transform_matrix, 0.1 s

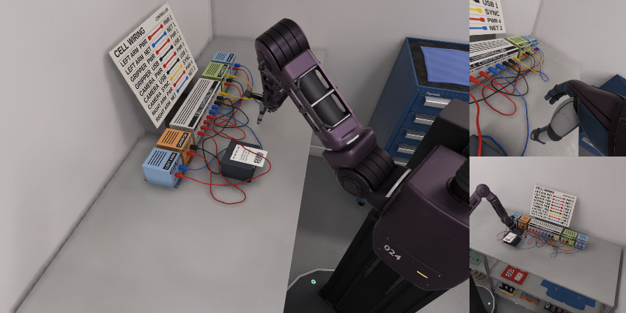R -76 -594 160, 13 -20 -97, -85 -53 0, 57, tips 13 4 104, 20 74 105, 5 74 105, -8 34 56, -18 33 49. Base. Camera 548 -50 831, -46 -50 -73, -74 68 0
matrix: 0.517 -0.846 0.128 -0.076 -0.822 -0.533 -0.200 -0.594 0.237 -0.002 -0.971 0.160; gripper: 0.057; thumb: 0.013 0.004 0.104; index: 0.020 0.074 0.105; middle: 0.005 0.074 0.105; ring: -0.008 0.034 0.056; little: -0.018 0.033 0.049
base: 0.000 0.000 0.000

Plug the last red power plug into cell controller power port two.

matrix: 0.516 -0.847 0.125 -0.091 -0.824 -0.531 -0.195 -0.569 0.232 -0.002 -0.973 0.166; thumb: 0.013 0.005 0.104
